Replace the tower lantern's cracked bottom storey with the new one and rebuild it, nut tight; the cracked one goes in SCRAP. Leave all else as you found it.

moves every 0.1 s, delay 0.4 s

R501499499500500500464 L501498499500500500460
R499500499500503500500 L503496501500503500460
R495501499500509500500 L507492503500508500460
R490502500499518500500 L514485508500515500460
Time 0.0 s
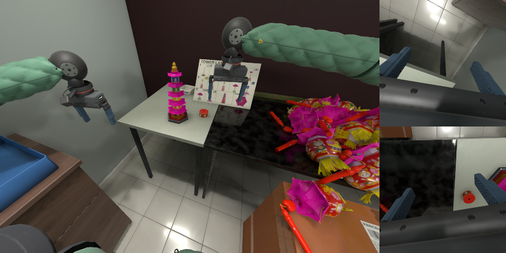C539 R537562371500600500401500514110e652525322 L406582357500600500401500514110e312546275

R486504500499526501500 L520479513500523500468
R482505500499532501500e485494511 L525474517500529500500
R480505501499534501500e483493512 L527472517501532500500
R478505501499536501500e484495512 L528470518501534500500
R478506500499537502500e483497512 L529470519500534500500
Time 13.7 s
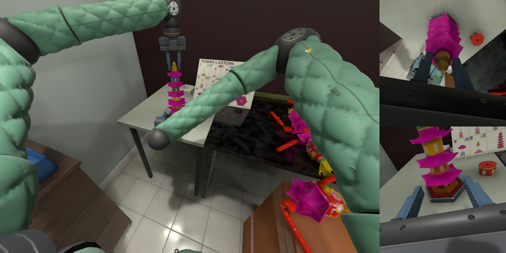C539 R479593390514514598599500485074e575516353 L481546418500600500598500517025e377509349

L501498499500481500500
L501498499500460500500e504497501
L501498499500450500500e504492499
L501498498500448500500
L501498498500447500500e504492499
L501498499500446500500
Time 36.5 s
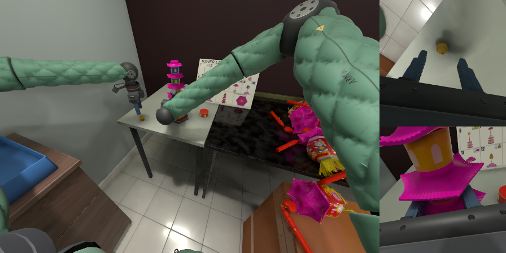C539 R482586421514514598599500486052e574500347 L426602409498600500486500599077e339525321

R501446498e507477486 L498494499501517505500
R501444499e507477486 L497494499502517505500
R501444499e506479486 L497494500502517505500
R502446499e506481486 L498494500502517505500
R504449499e507483486 L499494500502518505500
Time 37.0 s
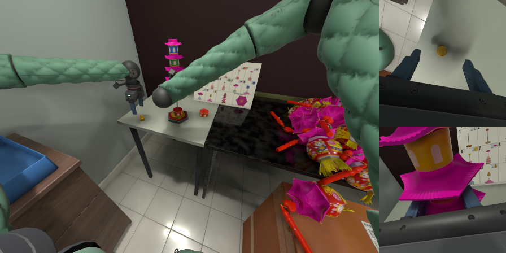C539 R482560421514514598599500486052e579484338 L425599409490599502519500598078e340523322

R511460498e512489489 L502494499503518505500
R520470498e518493490 L506494499504518505500
R533482499501499500500e528498491 L512494499504517505500
R542492498e536502491 L517495498505516506500
R550498498500499501500e542505490 L523495498506517506500
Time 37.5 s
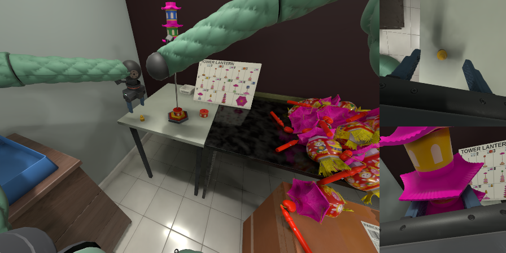C539 R483533421514514598599500486052e586472329 L423597409482598510550500586078e340522321

R553499497500499500500e545507488 L528496497506517505500
R554499497500498500500e546508486 L533496496506516505500
R555500498e546510484 L535497496507516505500
R555500498500499500500e545512482 L537496496508517504500
R555501497500499500500e545514481 L537497496508517503500
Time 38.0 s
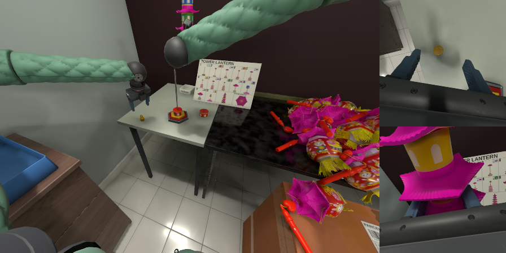C539 R504527421513514598599500487052e608471320 L432595409478594525576500565078e343519324

R554499497500499500500e544514479 L537496496508516503500
R554500497500499500500e542515478 L538496495508516503500
R552500497500499500500e540517478 L537496495508516502500
R551500498500499500500e539518477 L538496496508517502500
R544500498500499500500e535522482 L537496496508516501500
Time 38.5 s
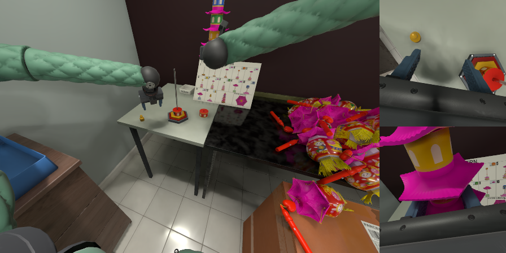C539 R533528421510514599599500490052e634475307 L451594408482588545592500539078e351515332

R537500498500499500500e535531488 L537497496508515500500
R527499498e526528493 L531502500507513500500
R518499499e515516495 L525508505506511500500
R507499499e505507500 L513516514
Re500502503 L505523521501502500500
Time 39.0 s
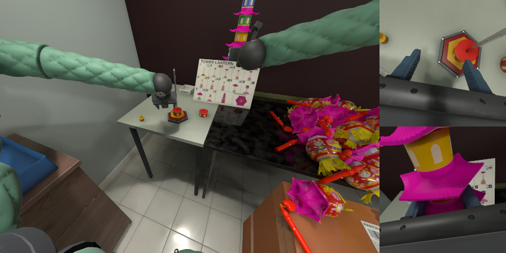C539 R559529421508514599600500492052e655486295 L471593406495579561600500509078e359512339

L502524522501501500500
R499498499 L501519517
L501514513
L500511510
L500505506
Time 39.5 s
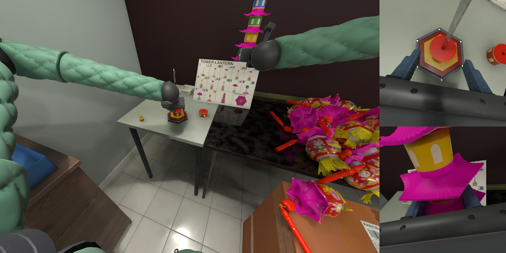C539 R566529421507514599600500493052e659489292 L480601414502575566600501496078e365517345

hold
hold
hold
hold
hold
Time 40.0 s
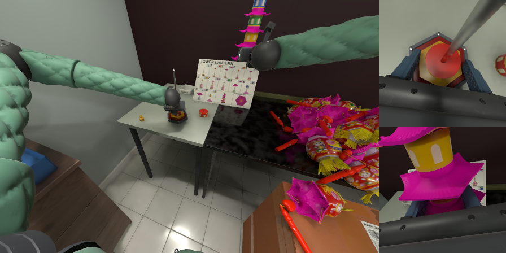C539 R565529420507514599600500493052e659489292 L480608420502574567600500496078e367521347

L499499499
R499498499 L498499500
hold
L500498499
hold
L500498499500500500460
L500499499500500500460
L500499499500500500460
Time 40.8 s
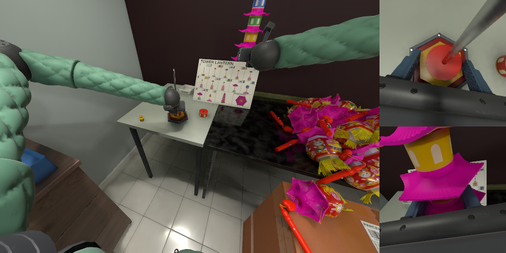C539 R565529420507514599600500493052e659489292 L480608420503574567600500496078e366521347

L500499499500500500460
L500498499500500500490
L500498499500500500490
L500497499500500500490
L500490499
L500481499
L500467499e499485495
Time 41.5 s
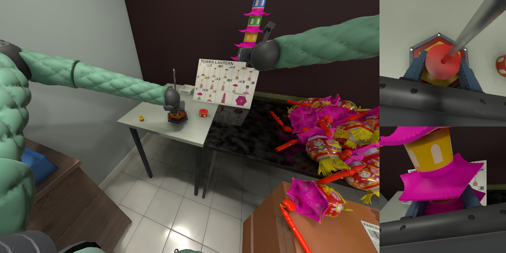C539 R565529420507514599600500493052e659489292 L480608420503574567600500496055e366521347

L500454499e499479492
L500448498e499478491
L500447499e500479491
R500499499 L500445500e500479491
L501445499e501480491
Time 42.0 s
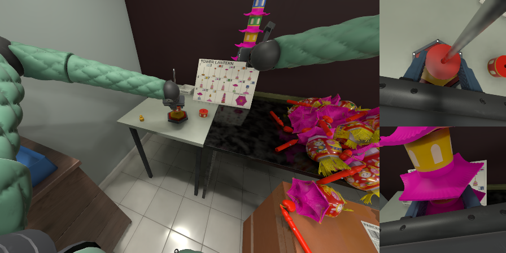C539 R565529420507514599600500493052e659489292 L480595420503574567600500496055e365514344

L500445499e502480491
L500445499e502481492
L500445499e503482493
L500445499e504483493
L501447500e505484494
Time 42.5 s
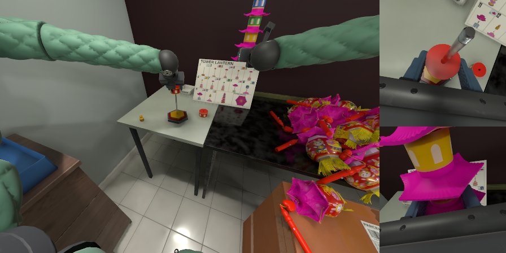C539 R565529420507514599600500493052e659489292 L480565420503575567600500496055e363501337

L501450504500501500500e506486496
L501462514500504500500e507493501
L502476527501507500500e508502508
L502487541501510500500e510510515
L503496549500512499500e511515519
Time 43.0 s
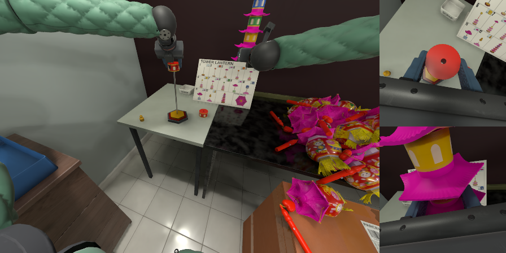C539 R565529421507514599600500493052e659489292 L480537421503575566600500495055e364491331

L503500552500513499500e513518521
L503501552501513500500e516519523
L504506551502512500500e519520525
L505512548502510500500e522521526
L505518547501508499500e524523527
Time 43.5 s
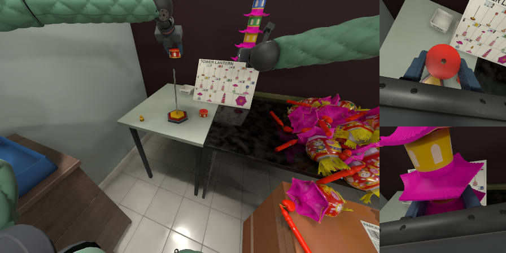C539 R565529421507514599600500492052e659489292 L481531443516575564597500476055e368495337

L506524545501506499500e527524528
L507530541501504500500e528524527
L508535538e529527527
L508538535501501500500e529528526
L508539533e530528524
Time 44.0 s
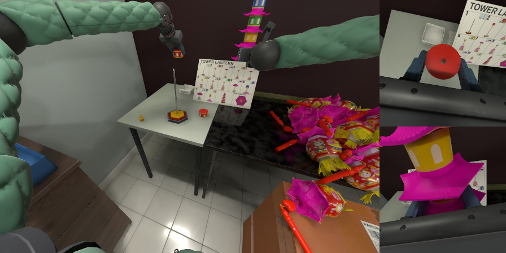C539 R565529420507514599600500492052e659489292 L484539470527575561591500459055e378504348

L508539533e532529523
L508540533e535531524
L508540533e537532523
L508539532e539534522
L508541533e542538521
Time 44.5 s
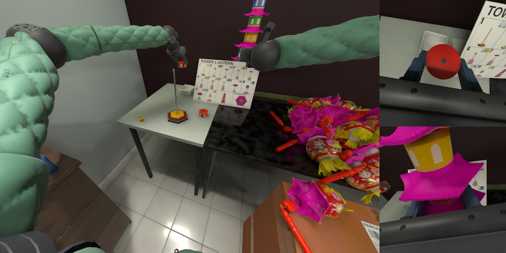C539 R565529420507514599600500492052e659489292 L488560491529575560590500457055e391516359

L507540531e543538519
L506541524
L504540515
L501532506
L499522500
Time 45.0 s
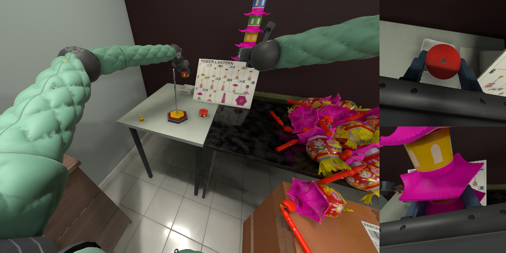C539 R565529420507514599600500492052e659489291 L492582509529575560590500457055e408531369

L498510498
hold
hold
L500498498
L500499499
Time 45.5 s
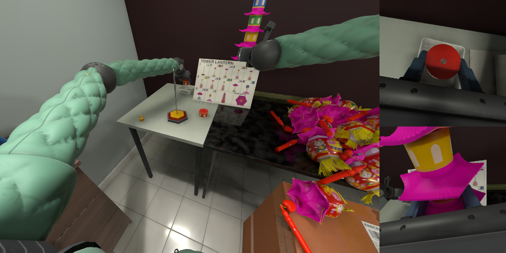C539 R565529420507514599600500493052e659489291 L493598514529574560590500457055e412541371

L501503501
L502508503e520514505
L503516503e522517506
L502522502
L500523500
